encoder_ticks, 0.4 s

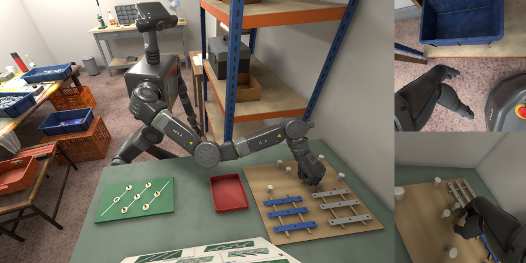R joints 65 25 -32 63 12 -89 54, 673 -358 875, 0 0 -100, 70 -71 0, 8, tips 15 30 124, 15 63 125, 7 44 74, -10 40 66, -21 39 59. L joints -1 42 -61 48 56 -7 65, 103 400 347, -26 -48 -84, -57 -62 54, 96, tips 15 12 123, 21 -106 124, 4 -106 125, -13 -107 122, -28 -104 102. Torso joints 239. Base. Camera 355 -801 1472, -14 75 -65, 99 13 -6
2790,2335,1680,2761,2181,1030,2666,8,15,30,124,15,63,125,7,44,74,-10,40,66,-21,39,59,2032,2524,1349,2589,2686,1972,2788,96,15,12,123,21,-106,124,4,-106,125,-13,-107,122,-28,-104,102,239,0,0,2048

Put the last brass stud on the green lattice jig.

2785,2336,1680,2763,2180,1033,2668,9,15,30,124,15,63,125,7,44,75,-10,41,65,-21,39,59,2032,2524,1349,2589,2686,1972,2788,96,15,12,123,21,-106,124,4,-106,125,-13,-107,122,-28,-104,102,239,0,0,2048
